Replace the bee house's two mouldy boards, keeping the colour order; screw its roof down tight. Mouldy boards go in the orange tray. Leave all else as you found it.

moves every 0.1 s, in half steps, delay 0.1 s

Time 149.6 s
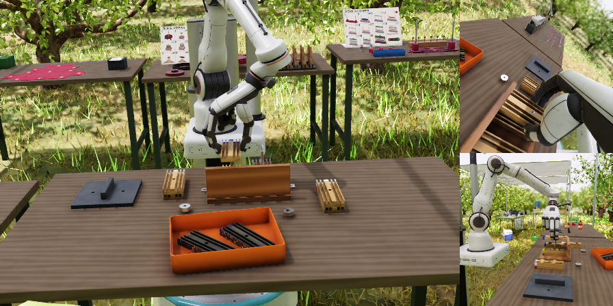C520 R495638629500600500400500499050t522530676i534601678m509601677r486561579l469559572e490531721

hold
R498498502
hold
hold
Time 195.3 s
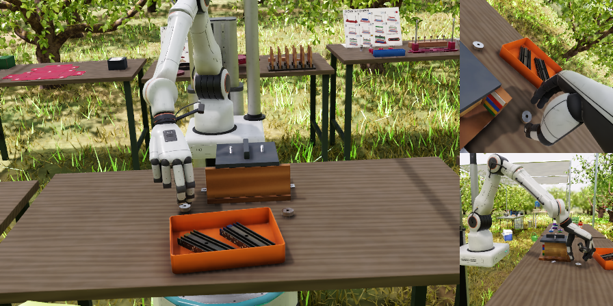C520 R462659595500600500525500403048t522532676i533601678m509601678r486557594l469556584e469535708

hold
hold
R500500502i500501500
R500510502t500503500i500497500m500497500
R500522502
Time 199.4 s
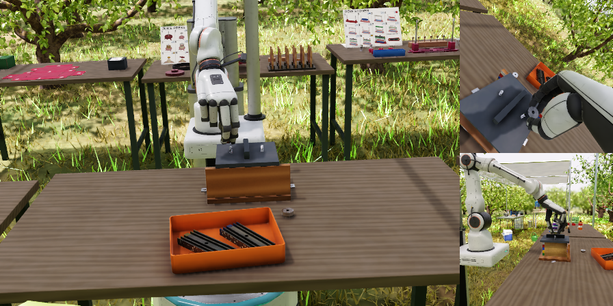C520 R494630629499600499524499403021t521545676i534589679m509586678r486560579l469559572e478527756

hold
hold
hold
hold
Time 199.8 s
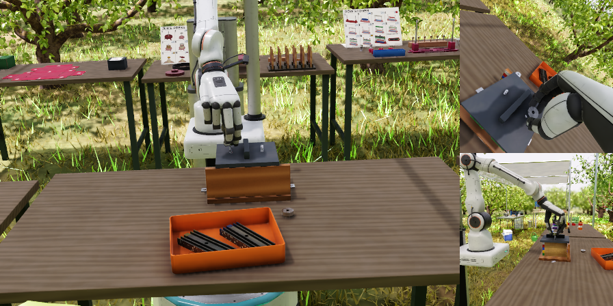C520 R495631630500600500525500403021t521545676i534589679m509586678r486560579l469559572e478527756

hold
R498500500
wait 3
R500500500
R498504498
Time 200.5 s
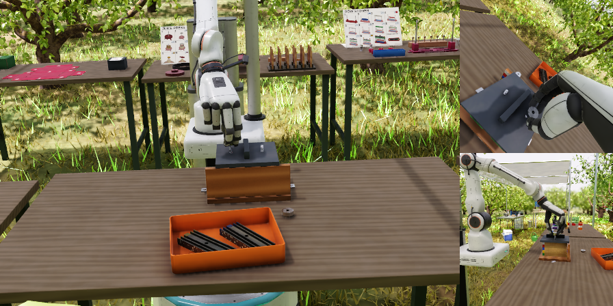C520 R495631629500600500525500403021t521545676i534589679m509586678r486560579l469559572e478527755

R498506500
R498506500
R500508502
R500508502t502513496i499491497r500501500
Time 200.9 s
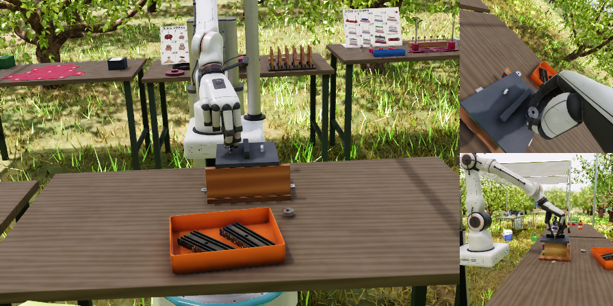C520 R495633629500600500525500403021t521545676i534589679m509586678r486560579l469559572e478527754

R500506502
hold
hold
hold
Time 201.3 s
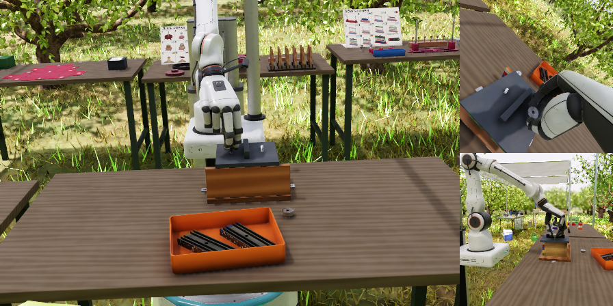C520 R495634629500600500525500403021t521545676i534589678m509586678r486561580l469559572e478527754

R500506502
R500512502
R500514500
R500512500500502500500
R500508502500512500500
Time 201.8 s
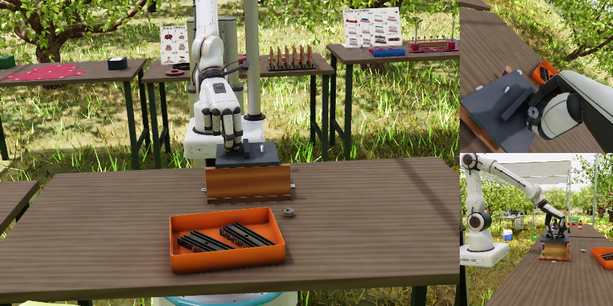C520 R495636629500600500525500403021t521545676i534589678m509586678r486561580l469559572e478527753

R500500502500524500500
R500498502500530500500
R500500502500530500500
R500500502500530500500
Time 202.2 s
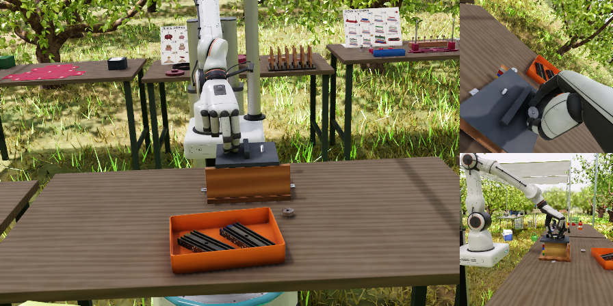C520 R495637629500600500510500400021t521545676i534589678m509586678r486561580l469559572e478527753

R500500502500532502500
R500500500500536502500
R500498500500534502500t502509498i499494499m500496499
R500496500500520500500t501503500i500498500m500499500
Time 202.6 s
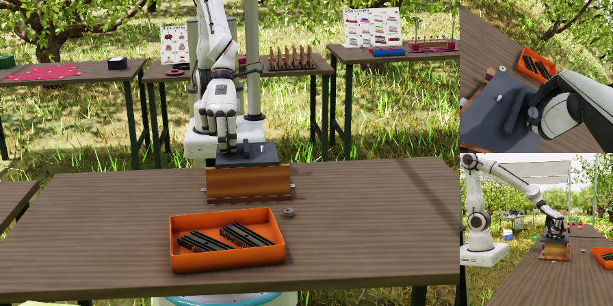C520 R495637629501600500485500401021t521545676i534588678m509586678r486561580l469559572e477527753

Rt500499500i500501500m500501500
R500496500i500502500m500502500
Rt500499499i500503499
Rt500498500i500503500m500503500
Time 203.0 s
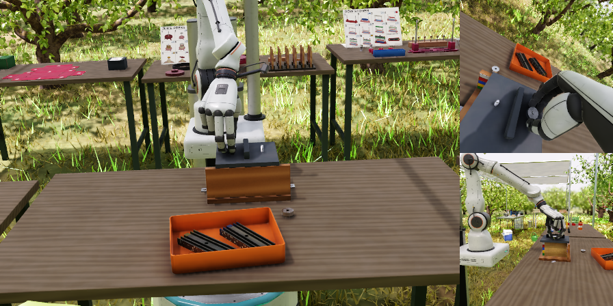C520 R495637629501600500476500403025t520542677i534590678m509587678r486561580l469559572e477527753

Rt501494500i500506500m500508500r500499502l500499502
Rt501490500i500509500m500512500r500496505l501498505
Rt501492500r500497509l502496506
Rr500499506l501498507
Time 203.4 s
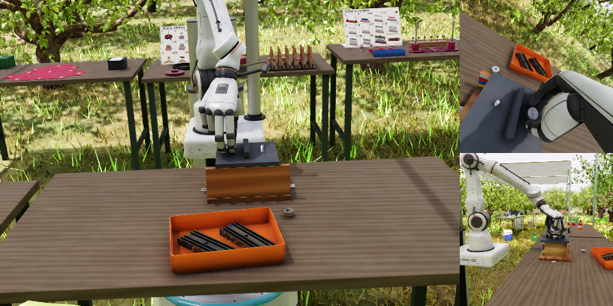C520 R495637629500600500477500403034t521539677i534594678m509593678r486560581l469559573e477527753

R498498500t500499500i499501500r500500504
R494500487r500500503l500500505
R491502472l500500502
R501500472r500500503l501500503
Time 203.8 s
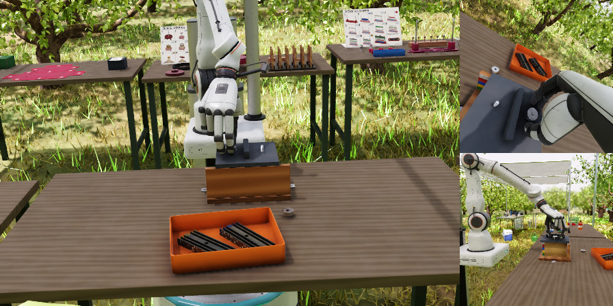C520 R495637628500600500477500403047t521532676i534600678m509600678r486558589l469556581e477527752

R514500478r500500503
R516500477t502507500
R511500474t503511499r500499502
R499498469t503514499
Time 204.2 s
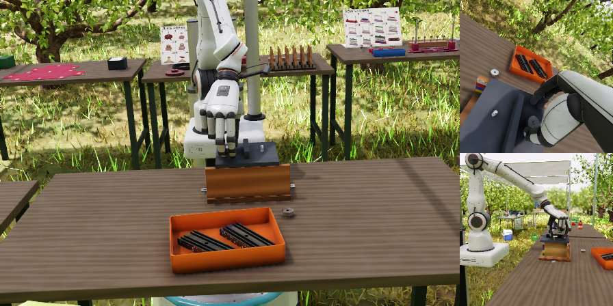C520 R497637623500600501477501403056t520523677i533600678m509600678r486558593l470556584e478526746

R487500471t500518498
R476500477t496520498
R468500486t491519497
R464500498t488515497
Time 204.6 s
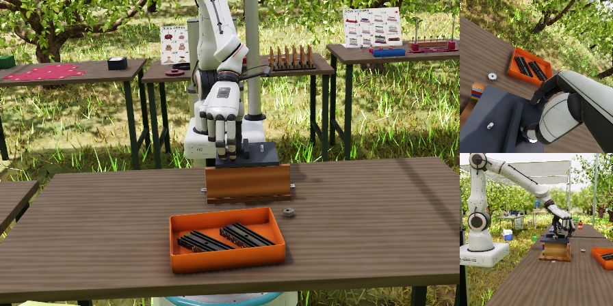C520 R496637617501600501476501403050t532529677i533600678m509600678r486557594l470556584e479527741

R464500510t485507498
R476498520t491499500
R486498524t499491502
R495500528500500502500t503489502
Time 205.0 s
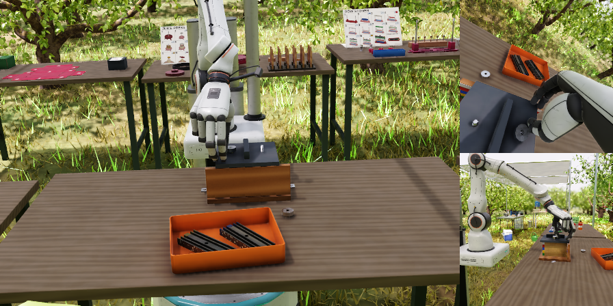C520 R489637618501600500476500403035t518544674i533600678m509600678r486557594l470556584e479526743

R503498527
R514500523t504493501
R523500518t504493501
R529500509t506493501
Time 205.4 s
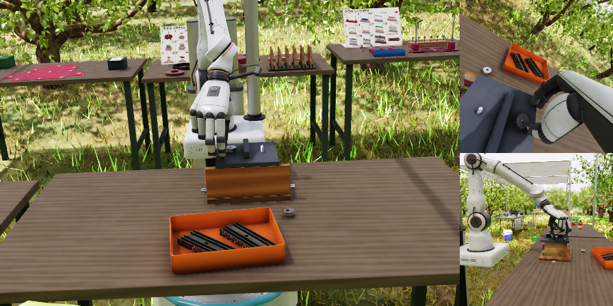C520 R490637623500600500477499403042t517537676i533600678m509600678r486557594l470556584e478526748

R531498497t508496501
R527498487t509500501
R520498477t508504500
R511500474t506508499
